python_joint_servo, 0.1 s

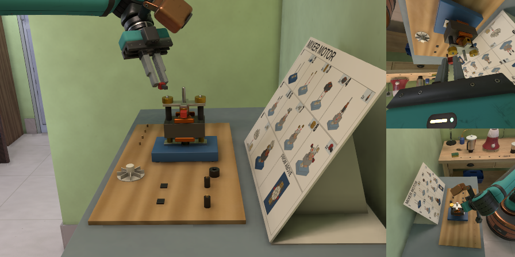R joints -40 10 84 -37 94 102, 660 331 185, 29 -54 -79, 88 47 0, 13. Camera 691 -532 379, 5 94 -34, 100 -6 -3
arm.servo_j([-0.701, 0.173, 1.466, -0.645, 1.644, 1.780])
arm.gripper.move(0.013)

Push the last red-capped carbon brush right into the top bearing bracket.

arm.servo_j([-0.698, 0.318, 1.253, -0.617, 1.821, 1.907])
arm.gripper.move(0.000)
